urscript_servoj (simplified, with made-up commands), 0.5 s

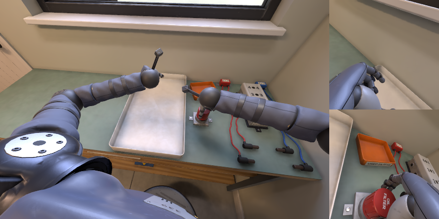R joints 84 12 -100 94 46 -83 99, 558 23 78, 0 1 -100, 99 -17 0, 66, tips 15 6 124, 24 88 125, 7 87 126, -10 40 66, -21 39 60. L joints 49 54 -55 114 9 -90 145, 618 329 175, 77 -13 -62, -17 -99 0, 39, tips 15 -10 124, 15 -84 125, 6 -43 74, -10 -40 67, -22 -39 60. Torso joints 711. Base. Head 26 51. Camera 118 34 576, 56 28 -78, 44 -90 0
right: servoj([1.4598, 0.2123, -1.7391, 1.6383, 0.7958, -1.4442, 1.7193])
right: rq_move(79)
right: set_thumb([0.015, 0.006, 0.124])
right: set_index([0.024, 0.088, 0.125])
right: set_middle([0.007, 0.087, 0.126])
right: set_ring([-0.010, 0.040, 0.066])
right: set_little([-0.021, 0.039, 0.060])
left: servoj([0.8545, 0.9420, -0.9635, 1.9933, 0.1536, -1.5765, 2.5228])
left: rq_move(151)
left: set_thumb([0.015, -0.010, 0.124])
left: set_index([0.015, -0.084, 0.125])
left: set_middle([0.006, -0.043, 0.074])
left: set_ring([-0.010, -0.040, 0.067])
left: set_little([-0.022, -0.039, 0.060])
set_torso([0.711])
set_base([0.000, 0.000, 0.0000])
set_head([0.4562, 0.8928])

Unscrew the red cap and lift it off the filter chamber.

right: servoj([1.3630, -0.1115, -1.5903, 1.1121, 0.9594, -1.9803, 2.3914])
right: set_thumb([0.015, 0.007, 0.124])
right: set_middle([0.007, 0.088, 0.126])
right: set_little([-0.021, 0.039, 0.059])
left: servoj([0.8545, 0.9419, -0.9634, 1.9927, 0.1536, -1.5754, 2.5228])
left: rq_move(150)
left: set_thumb([0.015, -0.009, 0.124])
left: set_index([0.016, -0.085, 0.125])
left: set_little([-0.021, -0.039, 0.060])
set_base([0.000, 0.000, -0.0003])
